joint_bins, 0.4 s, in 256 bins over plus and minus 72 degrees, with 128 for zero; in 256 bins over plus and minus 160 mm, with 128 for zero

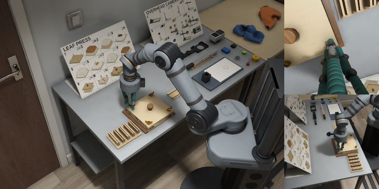R joints -28 62 36 96 -16 56 155, 525 -149 860, 0 -1 -100, 40 92 -1, 21. Torso joints 692. Base. Camera 376 953 2057, 6 -70 -71, -100 -9 1

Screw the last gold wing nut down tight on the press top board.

128 128 128 128 128 128 128 90 128 128 128 128
